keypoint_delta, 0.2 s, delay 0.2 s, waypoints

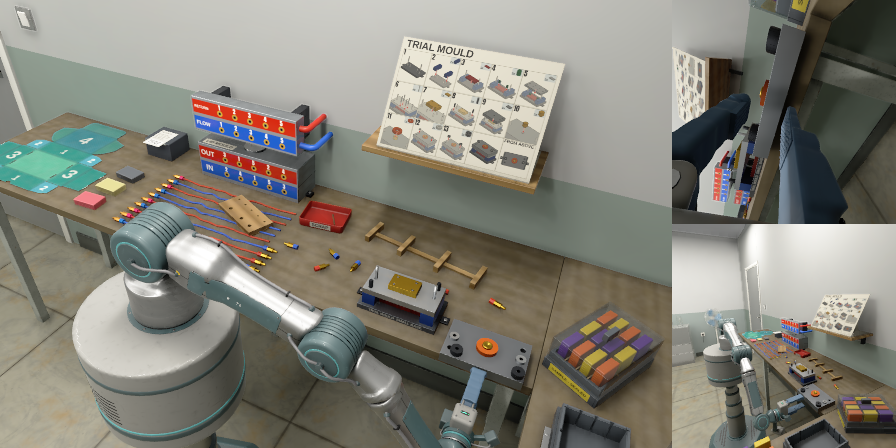R 349 1062 787, 44 0 90, -1 100 1, 42. Camera 1059, 1 60 80, 100 -2 0

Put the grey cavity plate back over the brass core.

R510500520500500500500500500
